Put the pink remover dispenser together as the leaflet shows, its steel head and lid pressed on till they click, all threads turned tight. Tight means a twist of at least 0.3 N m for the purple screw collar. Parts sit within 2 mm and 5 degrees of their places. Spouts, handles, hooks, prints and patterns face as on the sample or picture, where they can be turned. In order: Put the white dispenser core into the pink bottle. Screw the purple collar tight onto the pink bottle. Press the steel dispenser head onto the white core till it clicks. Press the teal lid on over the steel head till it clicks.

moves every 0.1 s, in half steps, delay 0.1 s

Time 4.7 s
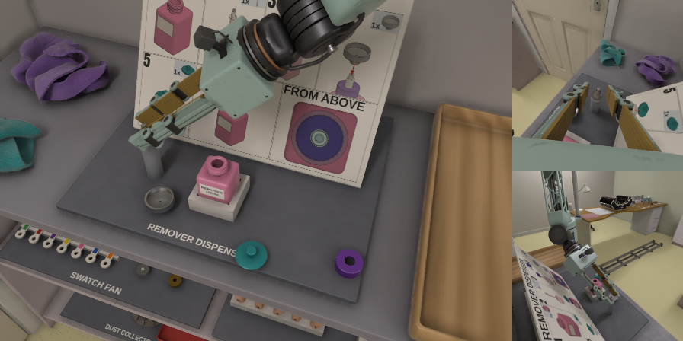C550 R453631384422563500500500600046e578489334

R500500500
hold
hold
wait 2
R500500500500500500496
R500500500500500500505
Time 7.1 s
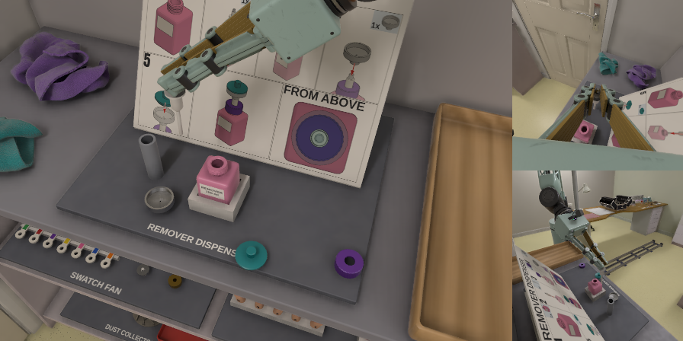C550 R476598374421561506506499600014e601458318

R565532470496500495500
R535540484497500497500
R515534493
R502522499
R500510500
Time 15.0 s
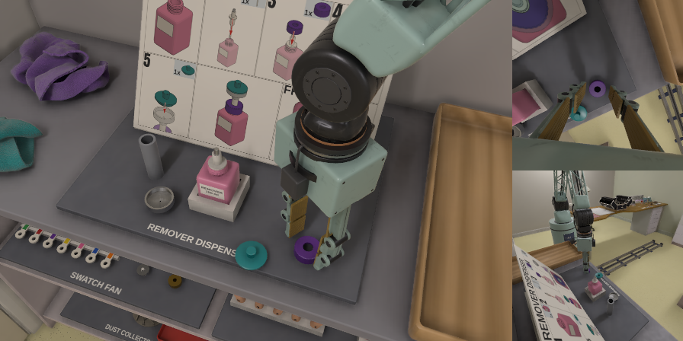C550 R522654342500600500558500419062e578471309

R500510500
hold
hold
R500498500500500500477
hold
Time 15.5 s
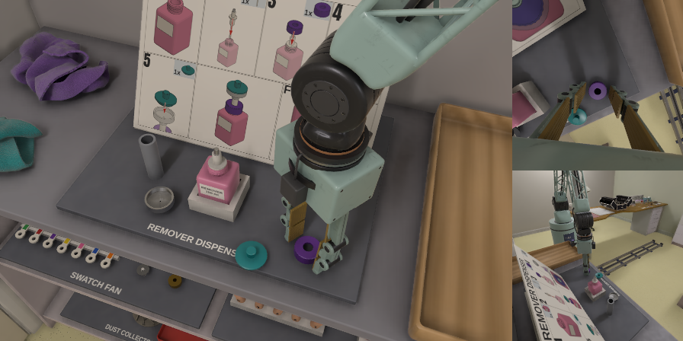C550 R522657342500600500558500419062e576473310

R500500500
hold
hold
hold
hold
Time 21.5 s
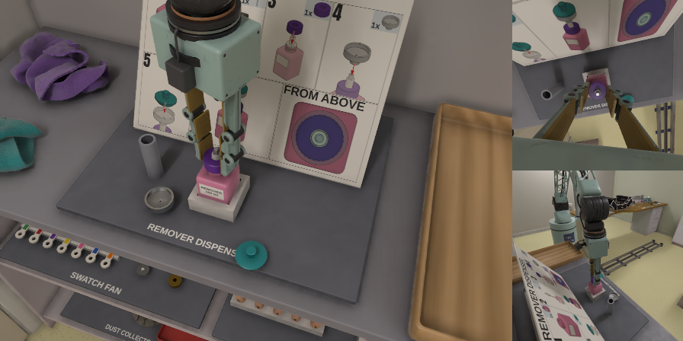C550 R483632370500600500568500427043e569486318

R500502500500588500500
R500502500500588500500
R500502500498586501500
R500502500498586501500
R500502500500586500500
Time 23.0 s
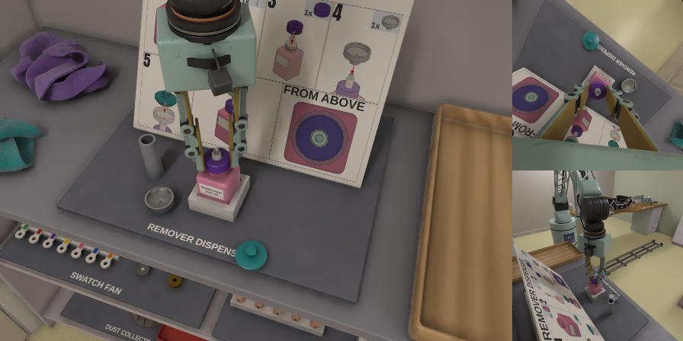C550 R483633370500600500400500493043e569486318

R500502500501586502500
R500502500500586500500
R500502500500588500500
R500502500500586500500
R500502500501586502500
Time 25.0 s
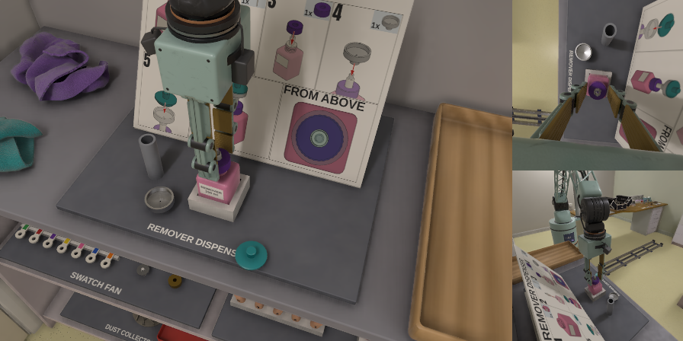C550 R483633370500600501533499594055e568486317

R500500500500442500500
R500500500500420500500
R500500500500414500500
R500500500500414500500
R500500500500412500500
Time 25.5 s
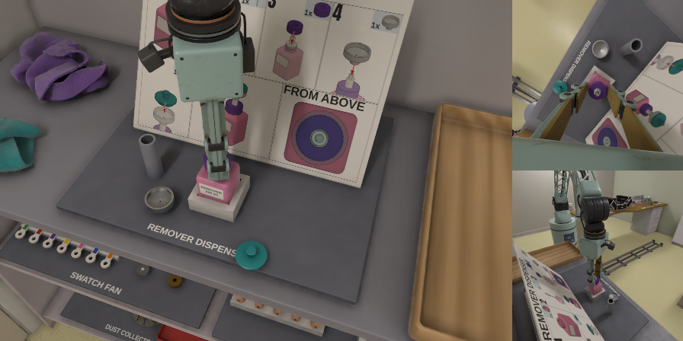C550 R483633370500600501477499597055e568486317

R500500500500412500500
R502500499500414500500
R502500499500416500500
R500500500499414498500
R500500500499414498500
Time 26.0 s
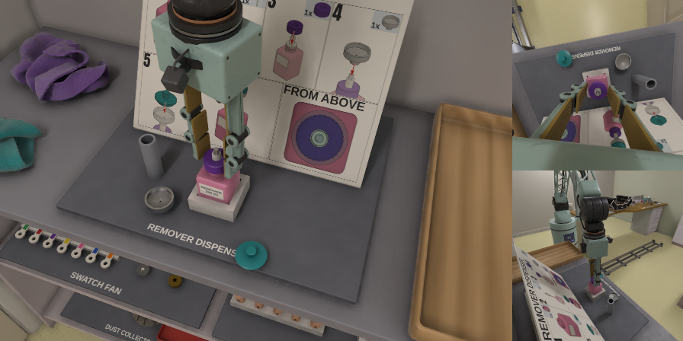C550 R483633370499600501416499553055e569486317

R500500500500414500500
R500500500500414500500
R500500500500414500500
R498502501500414500500
R500500500500414500500
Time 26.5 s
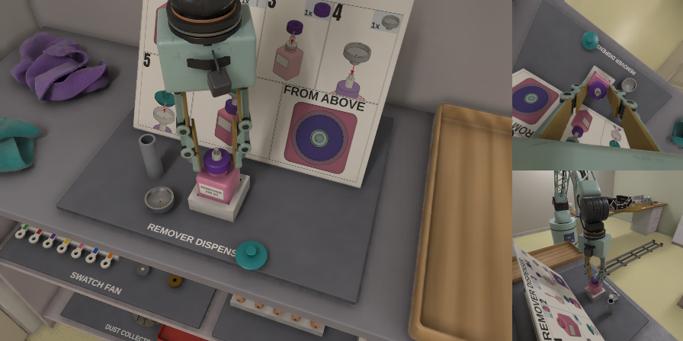C550 R483633370500600500402500479055e569486318

R500498500500414500500
R500500500500414500500
R500500500500414500500
R500500500500414500500
R500500500500414500500
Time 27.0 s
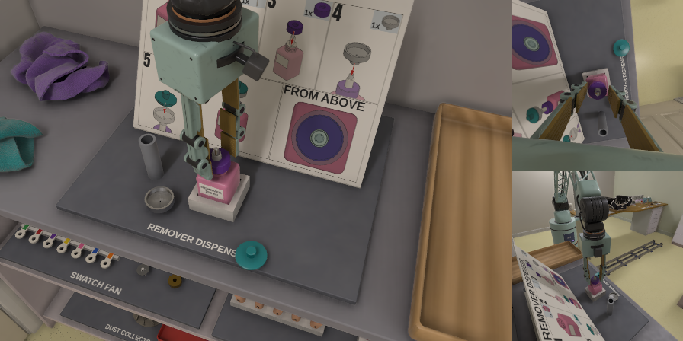C550 R483633370500600500451500413055e569486318

R500500500500414500500
R500500500500414500500
R500500500500414500500
R500500500500414500500
R500500500500414500500
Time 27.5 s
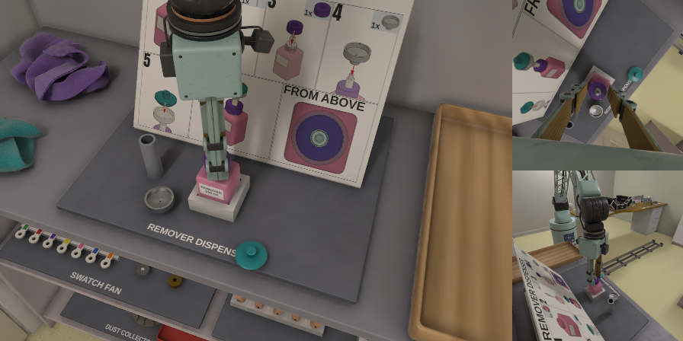C550 R483633370500600500519500402055e569486318

R500500500500414500500
R500500500500414500500
R500500500500414500500
R500500500500414500500
R500500500500414500500
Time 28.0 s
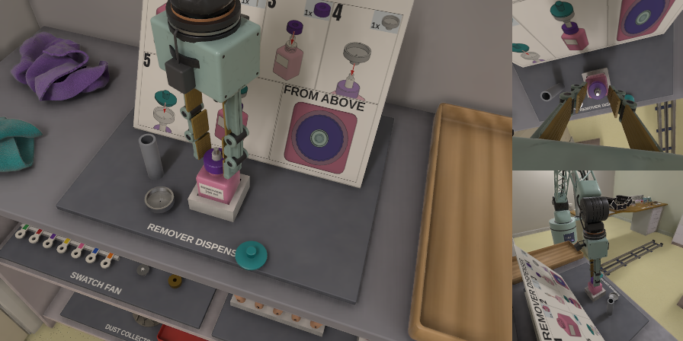C550 R483633370500600500586500449055e568486318

R500500500500414500500
R500500500500414500500
R500500500500414500500
R500500500500414500500
R500500500500414500500
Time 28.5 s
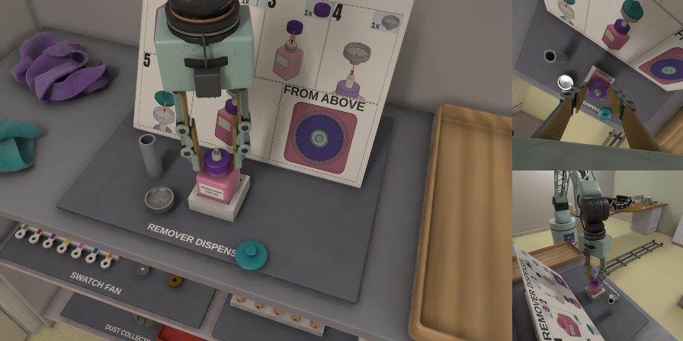C550 R483633370501600500599499517055e568486318

R500500500500414500500
R500500500500418500500
R500500500500446500500
R500500500500478500500
hold
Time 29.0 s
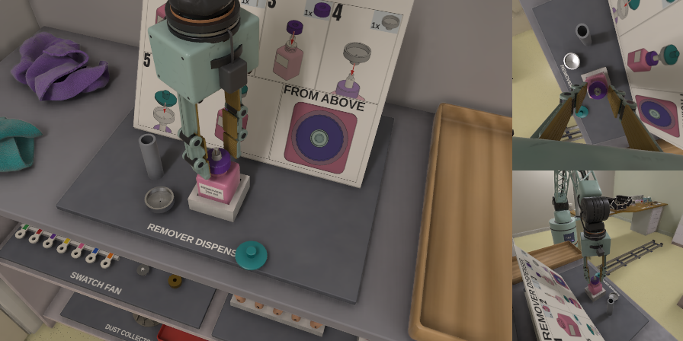C550 R483633370501600500570499572055e568486318

R500500500500500500483
hold
hold
hold
hold
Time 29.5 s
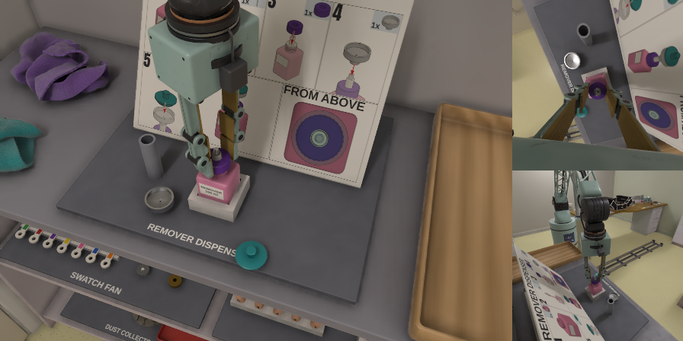C550 R483633370501600500570499572043e568486318

hold
R500500500500504500493
R500500500500532500504
R500500500500564500500
R500500500500582500500
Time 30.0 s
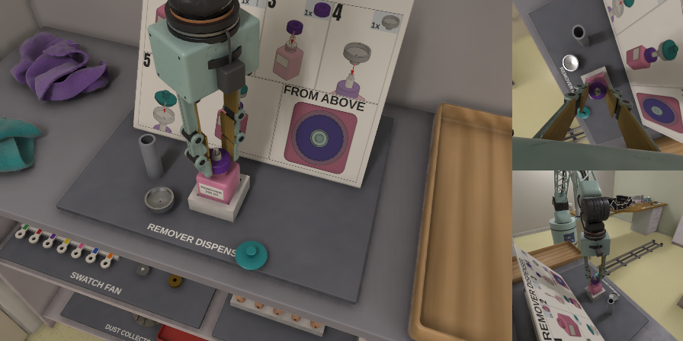C550 R483633370501600500579499561043e568486318

R500500500500586500500
R500500500500586500500
R500500500500586500500
R500500500500586500500
R500500500500586500500
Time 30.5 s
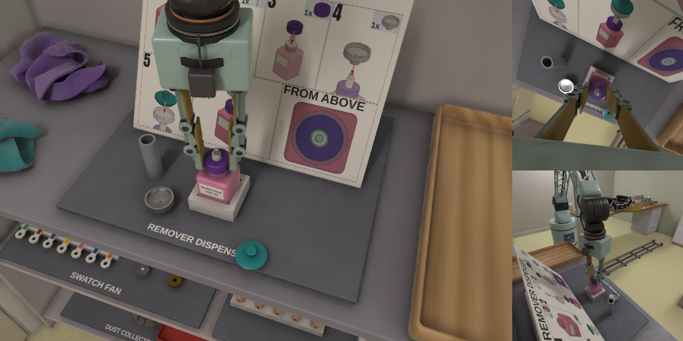C550 R483633370501600500599499489043e568487318

R500500500500586500500
R500500500500586500500
R500500500500588500500
R500500500500588500500
R500500500500586500500
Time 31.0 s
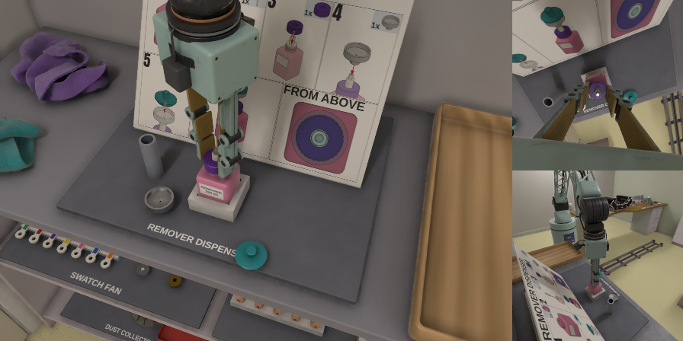C550 R483633370500600499563500422043e568486318

R500500500500586500500
R500500500500586500500
R500500500500586500500
R500500500500586500500
R500500500500586500500
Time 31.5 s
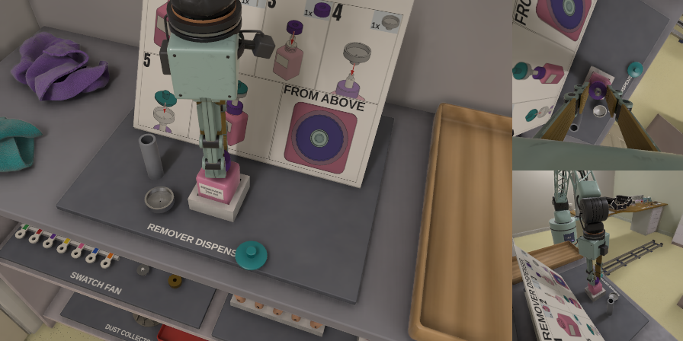C550 R483633370500600500491500400043e569486318

R500500500500586500500
R500500500500586500500
R500500500500586500500
R500500500500586500500
R500500500500586500500
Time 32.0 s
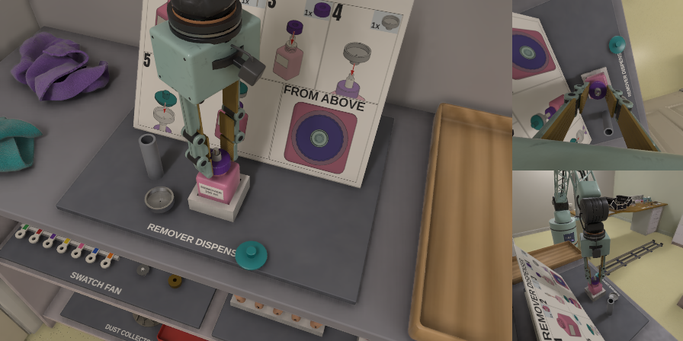C550 R483633370500600500424500435043e569486318

R500500500500586500500
R500500500500586500500
R500500500500586500500
R500500500500586500500
R500500500500588500500
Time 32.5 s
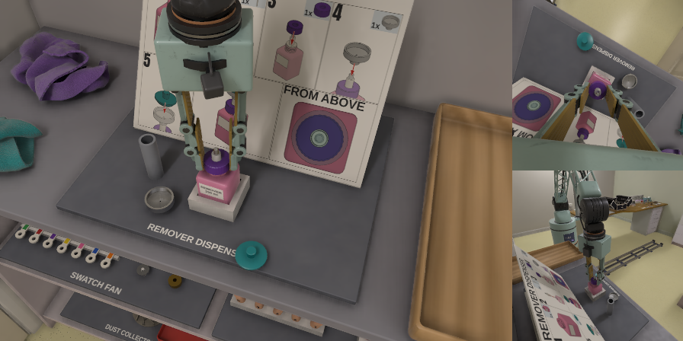C550 R483633371500600500400500506043e568486318

R500500500500586500500
R500500500500586500500
R500500500500586500500
R500500500500586500500
R500500500500586500500
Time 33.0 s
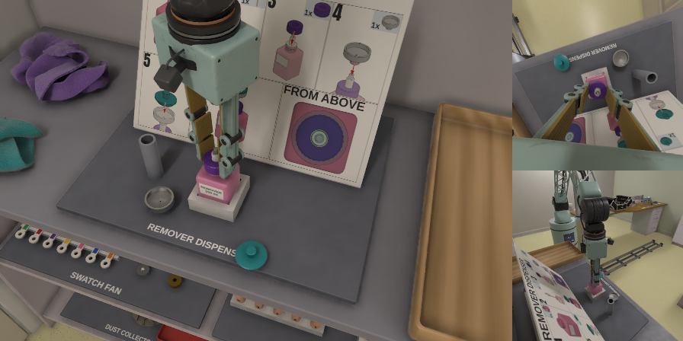C550 R483634371500600500439500579043e568486318

R500500500500586500500
R500500500500588500500
R500500500501588502500
R500500500501586502500
R500500500500578500500
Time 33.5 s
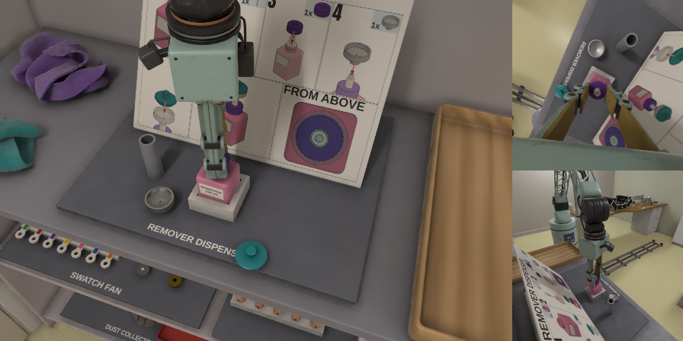C550 R483634370500600501504499600043e568486318

R500500500500548500500
R500500500500518500500
hold
hold
R500500500500500500512
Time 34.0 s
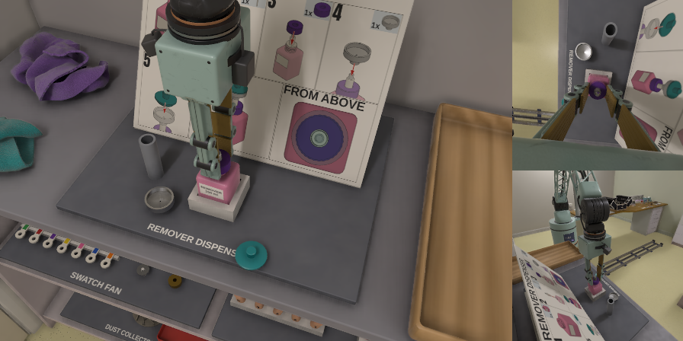C550 R483634370500600500533500594043e568487318

hold
hold
hold
hold
hold
R500500500500492500500
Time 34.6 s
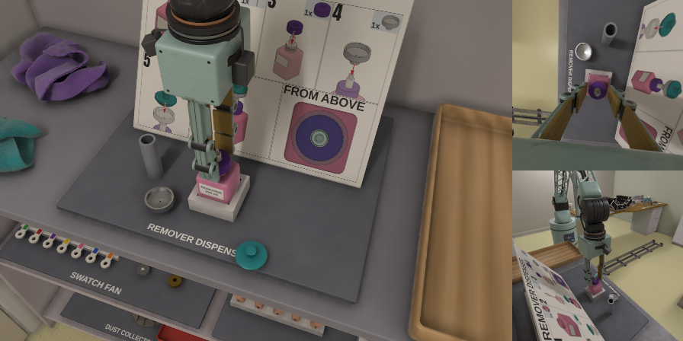C550 R483634370500600500533500594055e568487318

R500500500500462500500
R500500500500432500500
R500500500500416500500
R500500500500414500500
R500500500500414500500
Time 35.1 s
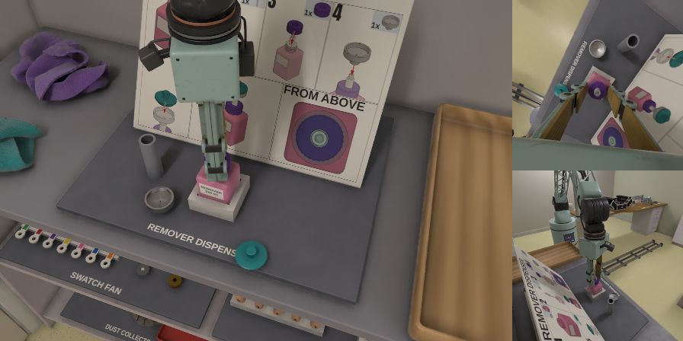C550 R483634370500600501478499598055e568486318

R500500500500414500500
R500500500500412500500
R500500500500414500500
R500500500500414500500
R500500500500414500500
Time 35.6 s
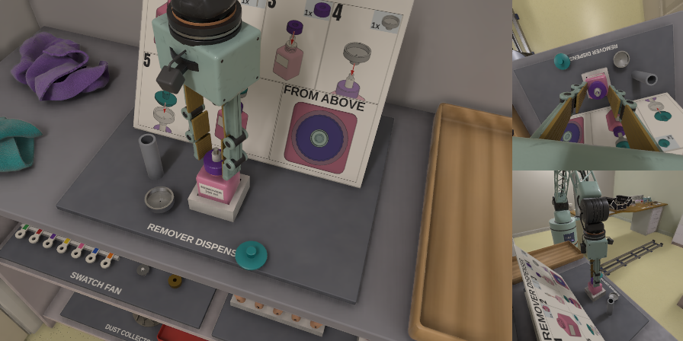C550 R483634370500600501416499554055e568486318

R500500500500414500500
R500500500500414500500
R500500500500414500500
R500500500499414498500
R500500500499414498500
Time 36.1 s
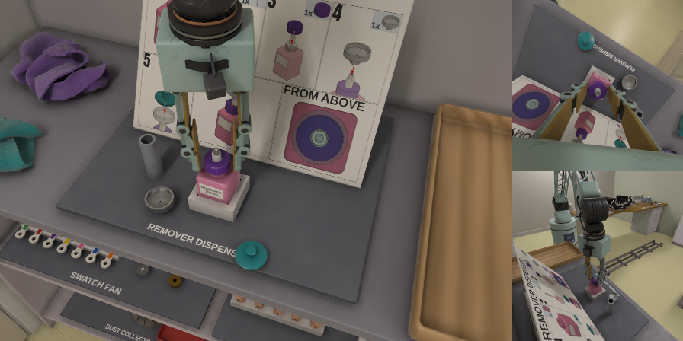C550 R483634370499600500401499488055e569486318

R500500500500414500500
R500500500500414500500
R500498500500414500500
R500500500500414500500
R500500500500414500500
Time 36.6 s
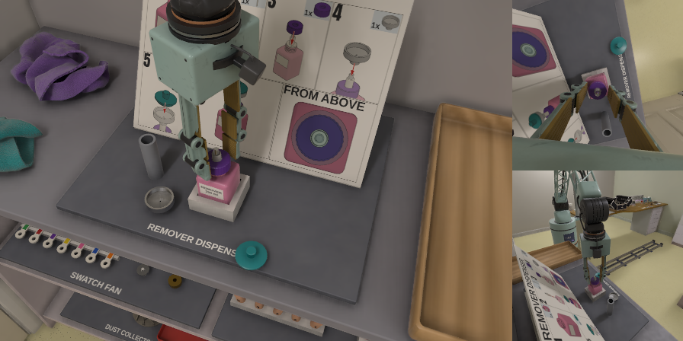C550 R483634370500600500438500422055e568487318

R500500500500414500500
R500502500500414500500
R500500500500414500500
R500498500500414500500
R500500500500414500500
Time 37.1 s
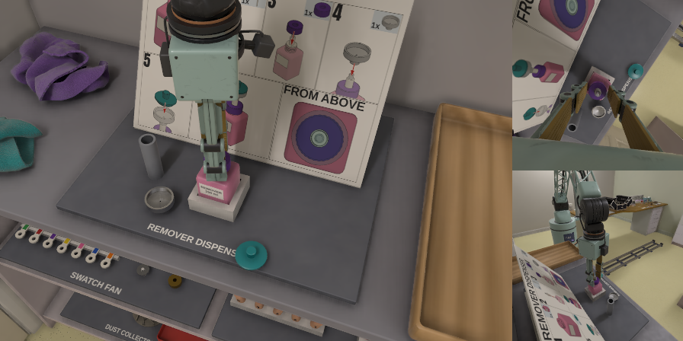C550 R483634370500600500510500400055e568487318

R500500500500414500500
R500500500500414500500
R500500500500414500500
R500500500500414500500
R500500500500414500500
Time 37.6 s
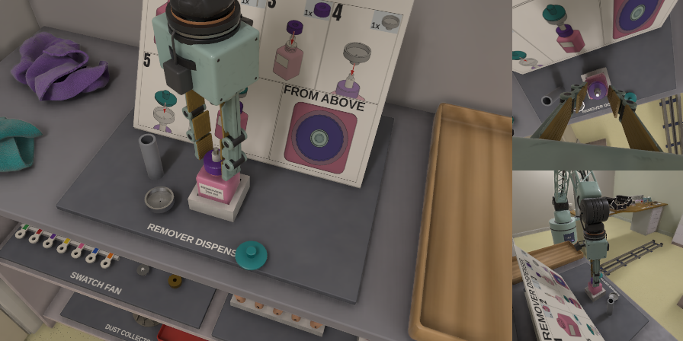C550 R483634370500600500577500436055e568487318

R500500500500414500500
R500500500500414500500
R500500500500414500500
R500500500500414500500
R500500500500414500500
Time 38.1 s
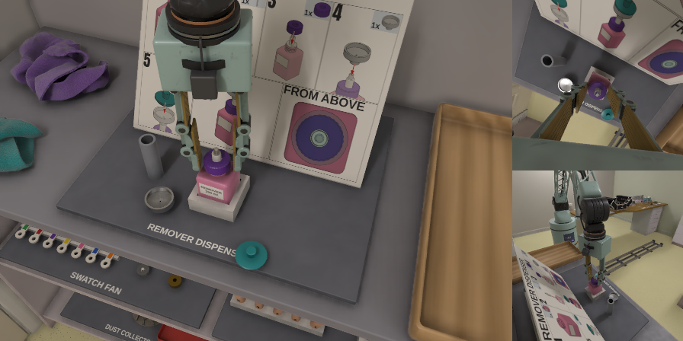C550 R483634370501600500600499507055e568487318

R500498500500414500500
R500500500500414500500
R500500500500428500500
R500500500500458500500
hold
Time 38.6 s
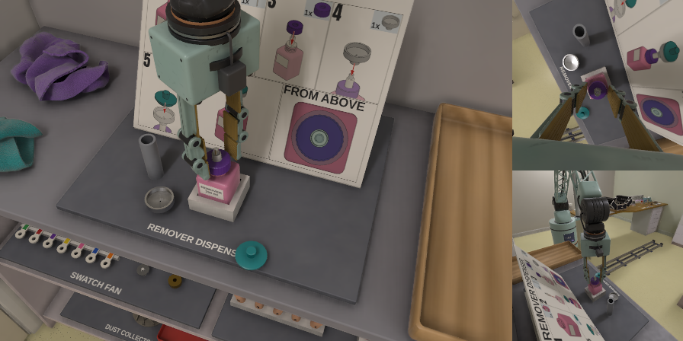C550 R483634370500600501571499570055e568486318

hold
R500500500500502500483
hold
hold
hold
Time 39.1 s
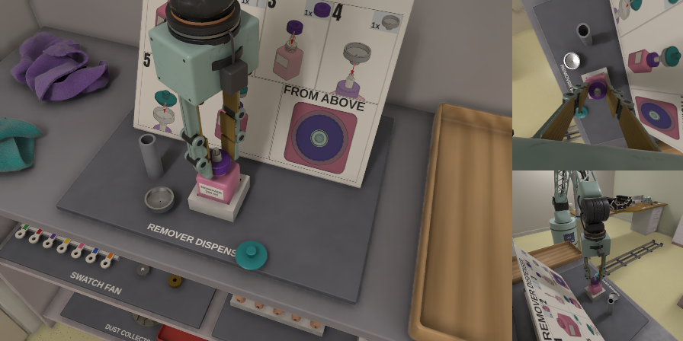C550 R483634370500600500570499572044e568486318

hold
hold
R500500500500512500492
R500500500500544500500
R500500500500572500500
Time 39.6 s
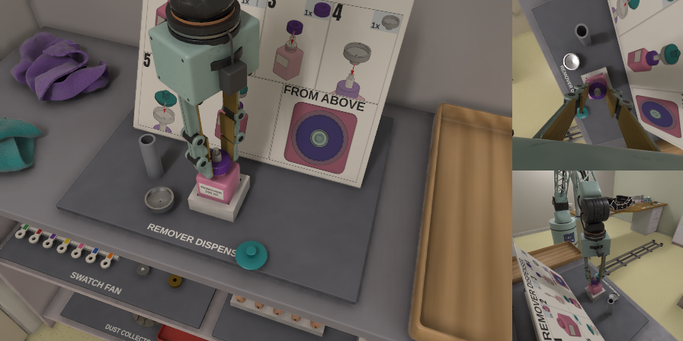C550 R483634370500600500574499567043e568486318

R500502500500586500500
R500502500500586500500
R500500500500586500500
R500500500500586500500
R500500500500586500500
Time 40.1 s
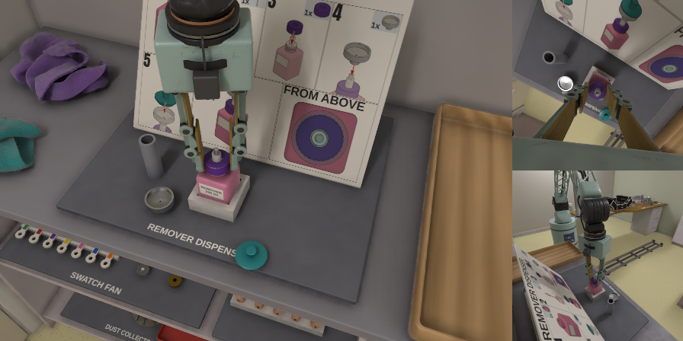C550 R483634370501600500600499490043e568487318

R500502500500586500500
R500502500500586500500
R500500500500586500500
R500500500500586500500
R500500500500588500500
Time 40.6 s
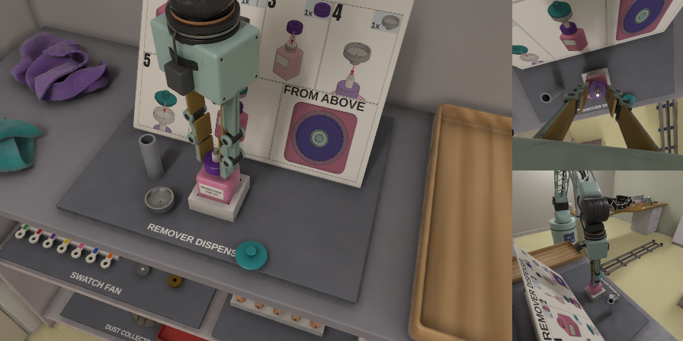C550 R483634370500600500570500429043e568487318

R500500500500586500500
R500500500500586500500
R500500500500586500500
R500500500500586500500
R500500500500586500500
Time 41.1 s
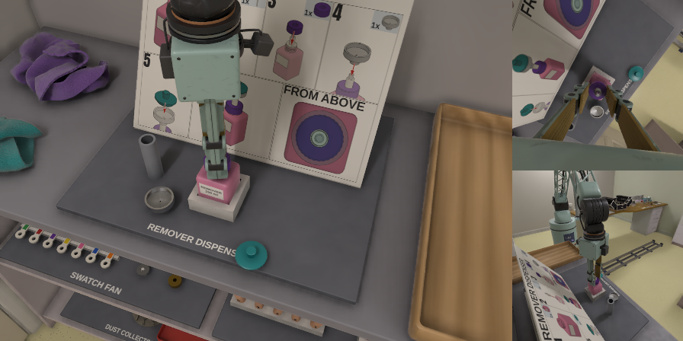C550 R483634370500600500501500400043e568487318

R500500500500586500500
R500500500500586500500
R500500500500586500500
R500500500500586500500
R500500500500586500500
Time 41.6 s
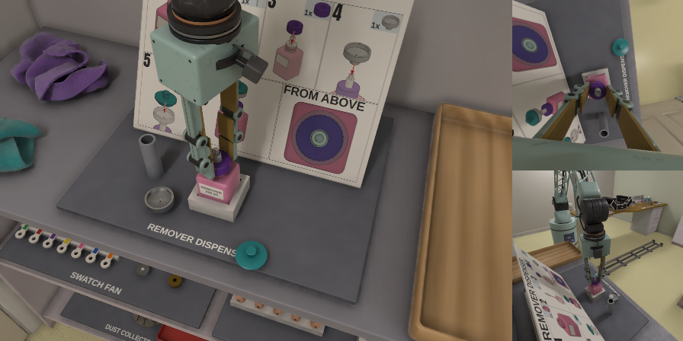C550 R483634370500600500431500428043e568487318

R500500500500588500500
R500500500500586500500
R500500500500586500500
R500500500500586500500
R500500500500586500500
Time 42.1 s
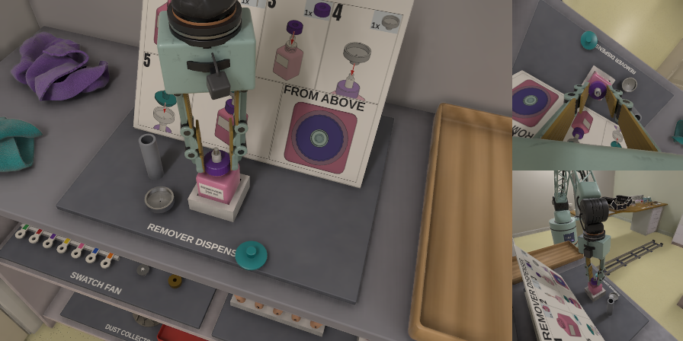C550 R483634370500600500400500504043e568487318

R500500500500586500500
R500500500500586500500
R500500500500586500500
R500500500500586500500
R500500500500586500500
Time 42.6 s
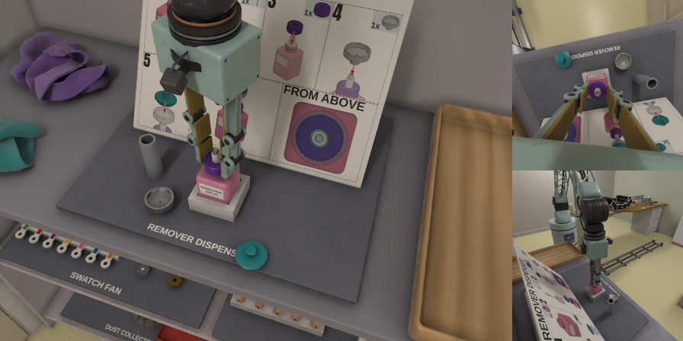C550 R483634371500600500426500567043e568487318

R500500500500586500500
R500500500500586500500
R500500500500586500500
R500500500500588500500
R500500500500586500500
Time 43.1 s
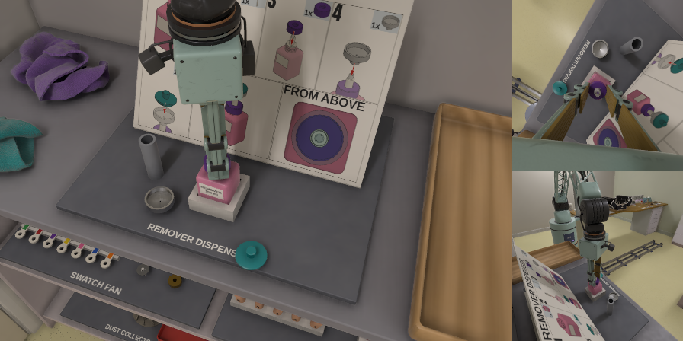C550 R483634371500600500494500600043e568487318

R500500500500568500500
R500500500500536500500
hold
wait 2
R500500500500500500512
hold
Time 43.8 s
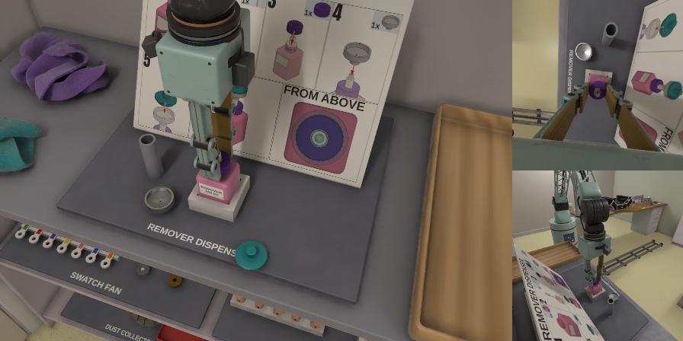C550 R483634371500600500532500595043e568487318

hold
hold
hold
hold
R500500500500480500500
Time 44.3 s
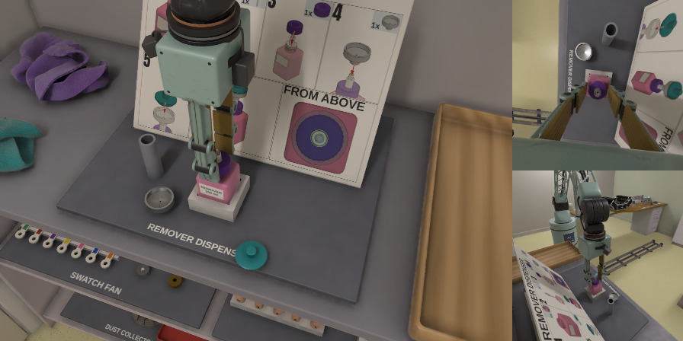C550 R483634371500600500533500595056e568487318

R500500500500448500500
R500500500500424500500
R500500500500414500500
R500500500500412500500
R500500500500414500500
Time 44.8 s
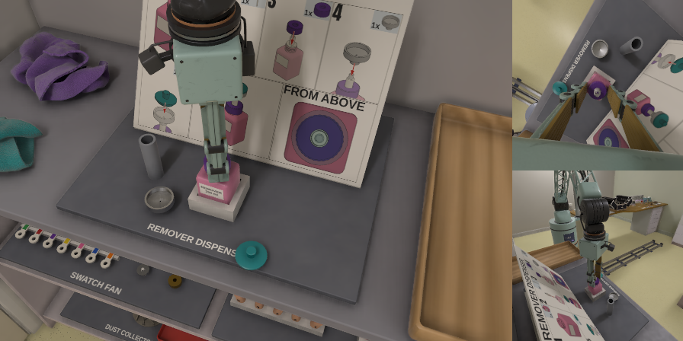C550 R483634371500600500479500598056e568487318

R500500500500414500500
R500500500500414500500
R500500500500414500500
R500500500500414500500
R500500500500414500500
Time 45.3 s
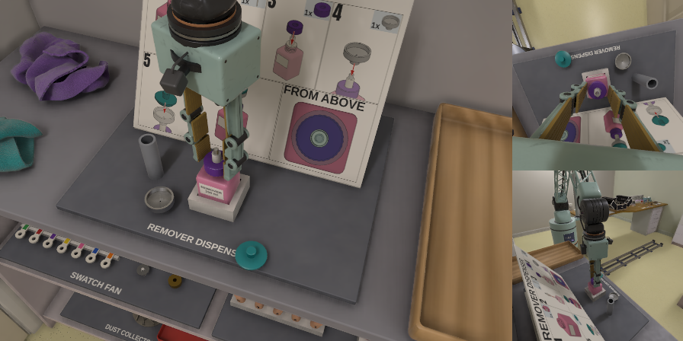C550 R483634371500600500417500555056e568487318

R500500500500414500500
R500500500500414500500
R500500500500414500500
R500500500500414500500
R500500500500414500500
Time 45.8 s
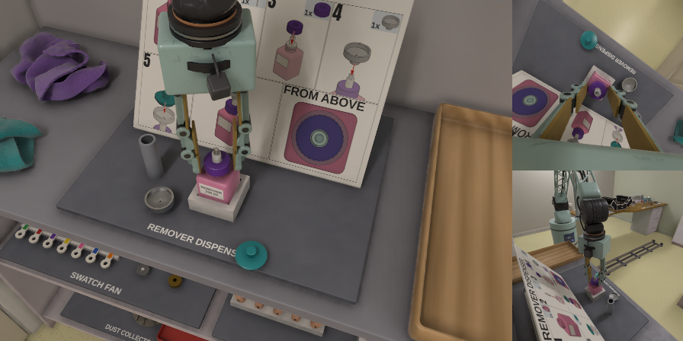C550 R483634370499600500402499481056e568486318

R500500500500414500500
R502500499500414500500
R502500499500414500500
R500500500500414500500
R498500501500414500500
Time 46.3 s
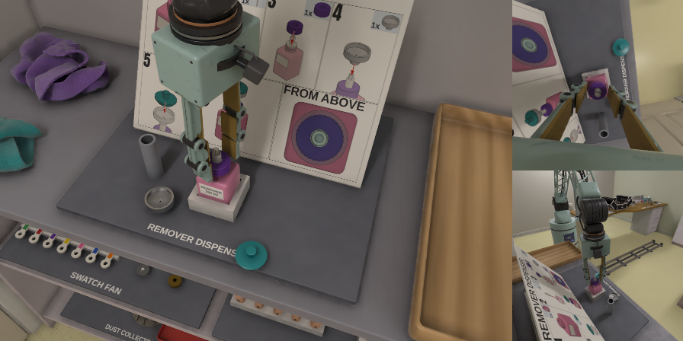C550 R483634370499600500443499418056e568486318

R500502500500414500500
R500500500500414500500
R500500500502414499500
R500500500502414499500
R500500500500414500500
